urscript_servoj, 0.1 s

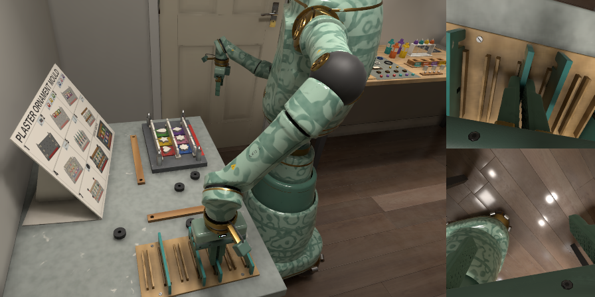R joints 7 5 22 102 134 135 109, 355 -384 -9, 0 0 -100, 0 -100 0, 110. L joints 22 97 -71 88 116 -44 -69, 225 629 39, 0 0 -100, 91 43 -1, 5. Torso joints 376. Base. Camera 201 1098 679, 6 -82 -58, -99 -13 8
servoj([0.1251, 0.0870, 0.3837, 1.7871, 2.3381, 2.3496, 1.8992]) # right
rq_move(0) # right
servoj([0.3829, 1.7001, -1.2306, 1.5320, 2.0311, -0.7651, -1.2031]) # left
rq_move(243) # left
set_torso([0.376])
set_base([0.000, 0.000, 0.0000])

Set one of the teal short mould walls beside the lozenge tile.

servoj([0.3840, 1.7037, -1.2291, 1.5345, 2.0330, -0.7681, -1.2027]) # left
rq_move(255) # left
